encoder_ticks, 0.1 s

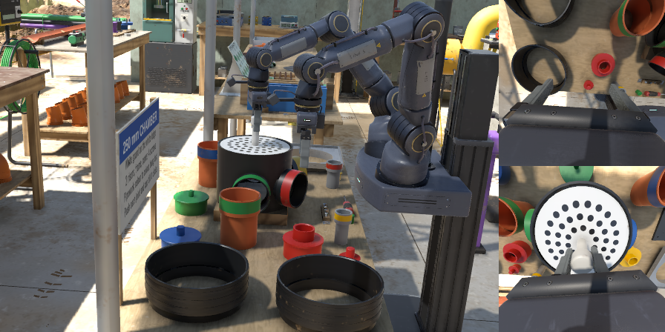R joints -26 47 3 72 -21 72 26, 523 -2 957, 1 0 -100, 19 -98 0, 35. L joints 24 8 -2 95 -19 69 -20, 375 436 993, 0 0 -100, 0 -100 0, 110. Torso joints 469. Base. Camera 433 1898 1420, 5 -95 -30, -100 -7 4
1754,2578,2088,2870,1805,2868,2346,35,2317,2134,2020,3134,1833,2834,1815,110,469,0,0,2048

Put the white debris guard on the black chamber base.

1755,2582,2087,2873,1804,2860,2347,0,2317,2134,2020,3134,1833,2834,1815,110,469,0,0,2048
